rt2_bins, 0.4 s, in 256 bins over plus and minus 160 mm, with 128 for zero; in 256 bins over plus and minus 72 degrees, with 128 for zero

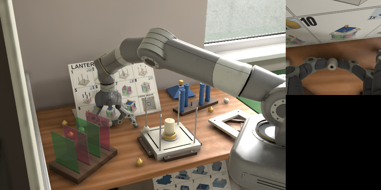R 743 -163 13, -1 -1 -100, -77 -63 1, 20, tips 0 -25 158, 30 112 167, 0 18 160, -30 108 168. Base. Camera 23 922 793, 41 -80 -44, -89 -45 -1

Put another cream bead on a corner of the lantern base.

0 100 117 180 129 128 136 246 128 128 128 128 126 129 128 128 128 128 123 131 128 128 128
